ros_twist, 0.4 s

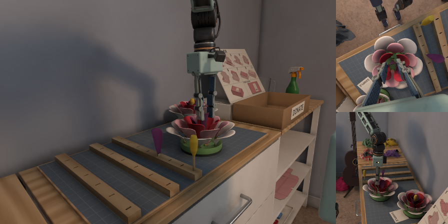R 461 -181 937, -4 1 -100, 18 98 0, 33. Base. Camera 75 369 1108, 69 -68 -25, -71 -70 -3

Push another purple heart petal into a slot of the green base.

twist: {linear: {x: -0.002, y: 0.002, z: -0.029}, angular: {x: -0.02, y: -0.02, z: 0.00}}
gripper: {position: 0.032}
cmd_vel: {linear: {x: 0.000, y: 0.000}, angular: {z: 0.000}}
